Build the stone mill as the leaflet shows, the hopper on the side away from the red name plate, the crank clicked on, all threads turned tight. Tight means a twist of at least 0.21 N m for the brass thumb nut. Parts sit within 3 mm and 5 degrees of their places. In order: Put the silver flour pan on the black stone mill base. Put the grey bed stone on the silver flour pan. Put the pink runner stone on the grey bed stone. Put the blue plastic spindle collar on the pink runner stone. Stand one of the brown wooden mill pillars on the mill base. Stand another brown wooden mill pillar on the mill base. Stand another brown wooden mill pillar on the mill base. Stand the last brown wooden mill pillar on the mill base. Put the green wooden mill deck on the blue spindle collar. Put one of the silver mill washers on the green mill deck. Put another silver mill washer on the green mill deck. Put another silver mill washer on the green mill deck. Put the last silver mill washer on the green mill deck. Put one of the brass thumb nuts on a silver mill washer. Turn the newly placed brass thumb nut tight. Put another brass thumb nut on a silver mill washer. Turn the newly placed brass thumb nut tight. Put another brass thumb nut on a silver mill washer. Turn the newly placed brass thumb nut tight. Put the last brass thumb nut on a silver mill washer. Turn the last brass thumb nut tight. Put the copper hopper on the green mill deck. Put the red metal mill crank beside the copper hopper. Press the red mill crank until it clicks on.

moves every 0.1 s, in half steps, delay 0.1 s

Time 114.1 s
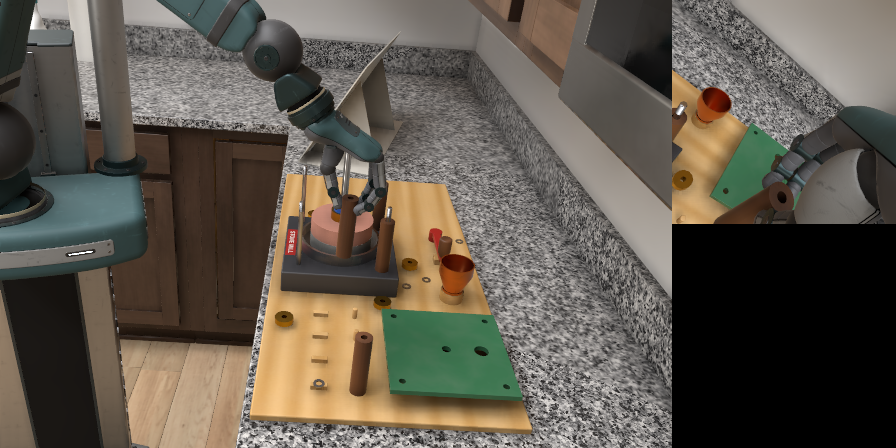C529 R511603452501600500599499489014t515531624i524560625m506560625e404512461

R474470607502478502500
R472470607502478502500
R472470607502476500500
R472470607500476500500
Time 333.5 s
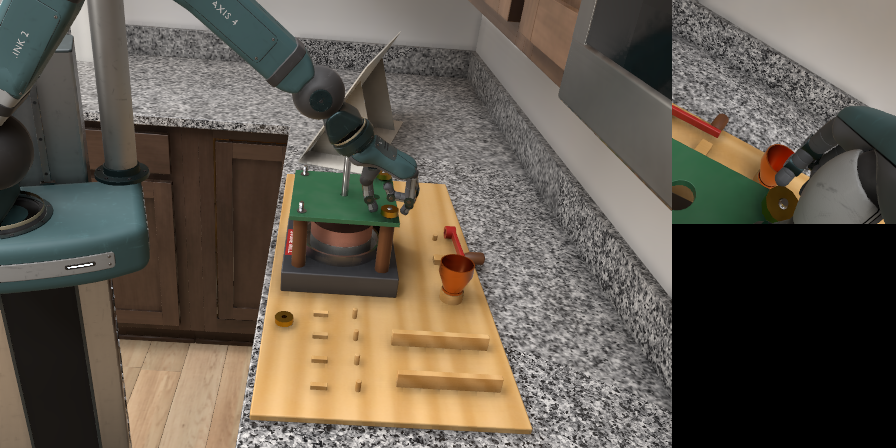C529 R530619478507598520599496486021t515521624i515572626m507543573e425520460

R501496482486486502500
R500496486480478501500
R501498496478472501500
R501500504478470499500
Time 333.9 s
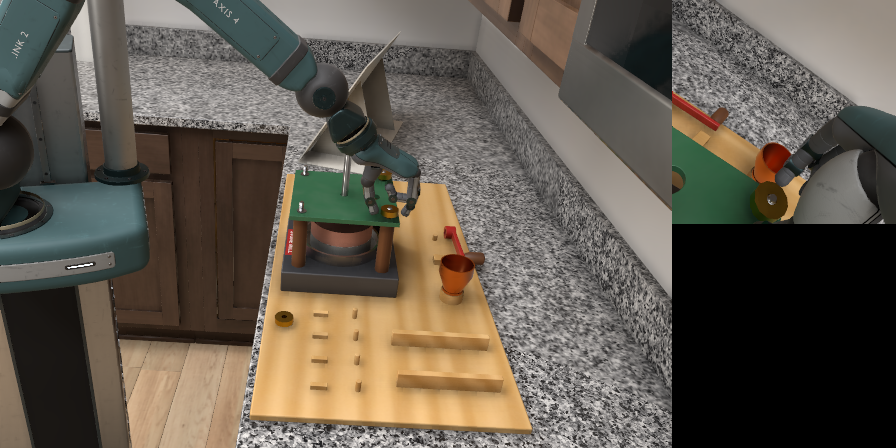C529 R530618476505599513600496493021t515521624i515572626m507543574e425520460

R501500506478470499500
R499500506479470497500
R499500506479472495500
R499500504479472493500
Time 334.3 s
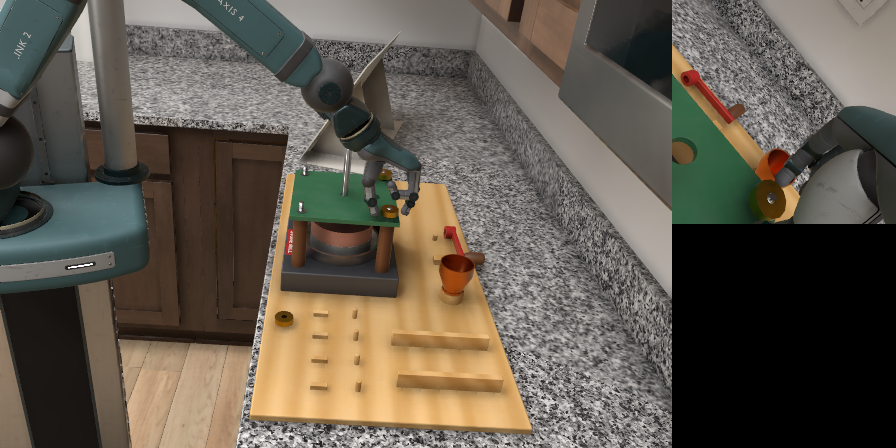C529 R531619476504600496598497518021t515521624i515572626m507543574e426520460

R499500504479472493500
R497500505479472493500
R497500505481474493500
R497500505480474491500
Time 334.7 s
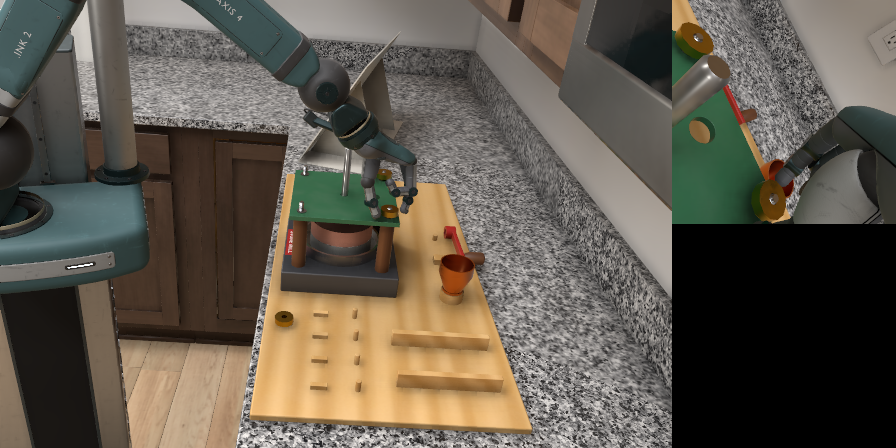C529 R531619476511598482592496538021t515521624i515572626m507543574e426520461

R497500505480474489500
R495502505482476489500
R495502505482478489500
R496500503489486492500
